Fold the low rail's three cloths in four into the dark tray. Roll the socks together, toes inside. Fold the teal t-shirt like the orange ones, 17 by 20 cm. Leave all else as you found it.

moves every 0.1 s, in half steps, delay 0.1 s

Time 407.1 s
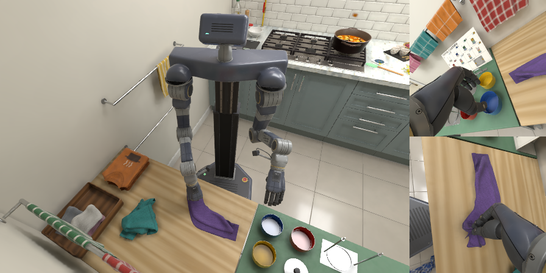C549 R471767381485591539532542415000t514540626i521553626m505551627r487547621l472549610e455726456 L556726354494598483527518595047t515484625i521422625m504422625r487422622l472420609e562726448

R506504483519500507500
R507504479521500507500
R507504481521500507500
R509504482519500507500
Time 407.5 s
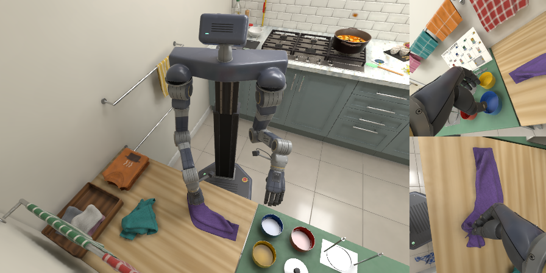C549 R472768377481584551530555422000t514540626i521553626m505551627r487547621l472549610e453724446 L556726354494598483527518595047t515484625i521422625m504422625r487422622l472420609e562726448

R509504482518500509500
R508508484519500507500
R506510485517500506500
R506512485515500506500
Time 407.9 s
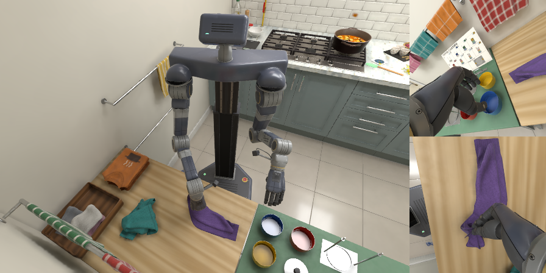C549 R474769374476574563526568431000t514540626i521552626m505551627r487547621l472549610e452719432 L556726354494598483527518595047t515484625i521422625m504422625r487422622l472420609e562726448

R506512485515500506500
R505512487517500506500
R505512489515500506500
R502506492
